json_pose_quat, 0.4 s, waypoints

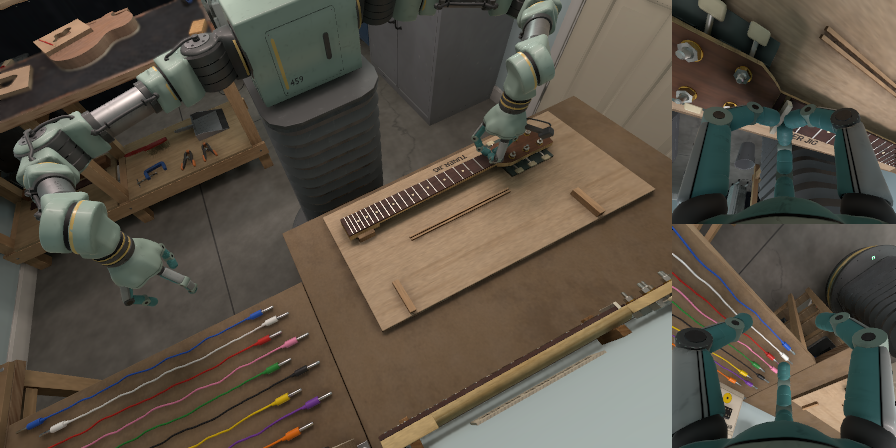R 420 -483 165, 0 0 -100, -36 93 0, 80, tips 0 -48 147, 42 24 147, -42 24 147. L 409 336 61, 0 -12 -99, 86 -50 6, 4, tips 0 9 132, 12 -7 132, -7 -3 132. Base. Camera 825 -177 739, -53 9 -84, 41 90 -16
{"right": {"position": [0.420, -0.483, 0.165], "rotation": [0.002, -0.183, 0.983, 0.000], "gripper": 0.080, "thumb": [0.000, -0.048, 0.147], "index": [0.042, 0.024, 0.147], "middle": [-0.042, 0.024, 0.147]}, "left": {"position": [0.409, 0.336, 0.061], "rotation": [0.051, 0.866, 0.496, -0.027], "gripper": 0.004, "thumb": [0.000, 0.009, 0.132], "index": [0.012, -0.007, 0.132], "middle": [-0.007, -0.003, 0.132]}, "base": [0.000, 0.000, 0.000]}

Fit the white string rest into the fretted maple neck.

{"right": {"rotation": [0.002, -0.183, 0.983, -0.001], "gripper": 0.079}, "left": {"position": [0.409, 0.334, 0.052], "rotation": [0.052, 0.868, 0.493, -0.027], "gripper": 0.000, "thumb": [0.000, 0.006, 0.130], "index": [0.007, -0.005, 0.129], "middle": [-0.004, -0.002, 0.130]}, "base": [0.000, 0.001, 0.001]}
